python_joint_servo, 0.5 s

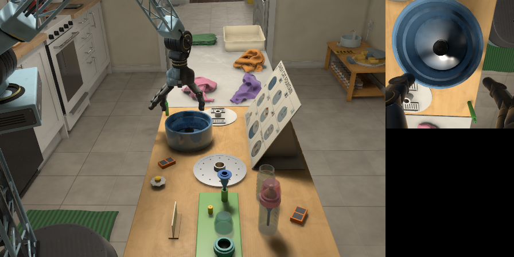R joints 17 47 30 107 -37 38 -121, 695 60 135, -1 -1 -100, -92 39 1, 133, tips 0 -80 176, 30 125 157, 0 76 178, -30 125 157. Torso joints 587. Base. Camera 316 -1201 804, 27 82 -51, 94 -34 -5
arm.servo_j([0.299, 0.818, 0.521, 1.863, -0.653, 0.656, -2.119])
arm.gripper.move(0.133)
arm.move_thumb(0.000, -0.080, 0.176)
arm.move_index(0.030, 0.125, 0.157)
arm.move_middle(0.000, 0.076, 0.178)
arm.move_ring(-0.030, 0.125, 0.157)
torso.move(0.587)
base.move(0.000, 0.000, 0.000)

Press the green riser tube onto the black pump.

arm.servo_j([0.038, 0.811, 0.446, 1.827, -0.552, 0.639, -1.675])
arm.gripper.move(0.101)
arm.move_thumb(0.000, -0.067, 0.176)
arm.move_index(0.030, 0.124, 0.157)
arm.move_middle(0.000, 0.054, 0.178)
